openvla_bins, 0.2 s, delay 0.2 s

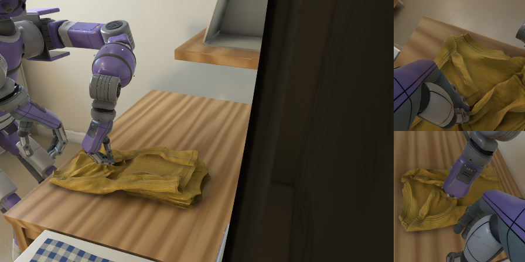R -374 46 772, -21 90 37, 81 -5 58, 30, tips 15 24 124, 21 70 125, 4 70 125, -12 70 122. L -266 78 960, 27 65 71, 65 -67 37, 0, tips 15 -39 125, 21 -51 126, 4 -46 125, -13 -47 122. Base. Camera 592, 3 -87 -49

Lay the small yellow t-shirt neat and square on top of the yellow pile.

128 128 128 128 128 128 81 128 128 128 128 128 128 128 128 128 128 128 128 127 116 128 119 123 136 1 128 128 128 128 128 128 128 128 128 128 128 128 128 128 128
